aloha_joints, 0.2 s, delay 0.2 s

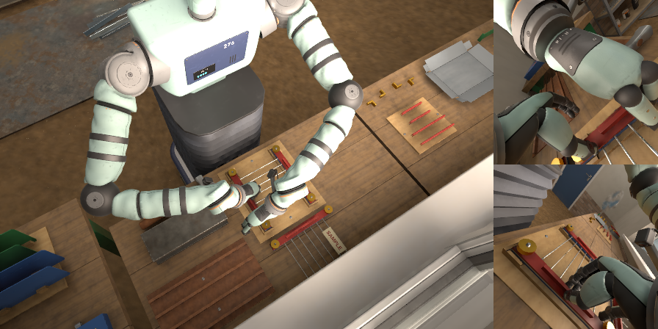R joints 55 53 -60 111 97 -61 -14, 416 -77 32, 0 1 -100, 0 100 1, 1, tips 14 31 104, 21 44 105, 6 45 105. L joints 82 23 -78 75 101 -50 -11, 498 -102 34, 1 0 -100, -6 100 0, 56, tips 15 -5 104, 20 -74 106, 5 -73 105. Torso joints 181. Base. Camera 709 -263 1001, -37 22 -90, 52 85 0
[1.423, 0.396, -1.367, 1.312, 1.768, -0.872, -0.189, 0.69, 0.015, -0.005, 0.104, 0.020, -0.074, 0.106, 0.005, -0.073, 0.105, 0.964, 0.920, -1.050, 1.945, 1.689, -1.059, -0.242, 0.01, 0.014, 0.031, 0.104, 0.021, 0.044, 0.105, 0.006, 0.045, 0.105, 0.181, 0.000, 0.000, 0.000]

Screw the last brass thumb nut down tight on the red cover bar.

[1.455, 0.443, -1.446, 1.402, 1.495, -0.774, 0.255, 0.69, 0.013, -0.005, 0.104, 0.020, -0.073, 0.106, 0.005, -0.073, 0.105, 0.961, 0.917, -1.053, 1.939, 1.686, -1.058, -0.246, 0.00, 0.017, 0.050, 0.096, 0.017, 0.034, 0.100, 0.005, 0.038, 0.101, 0.181, 0.000, 0.000, 0.000]
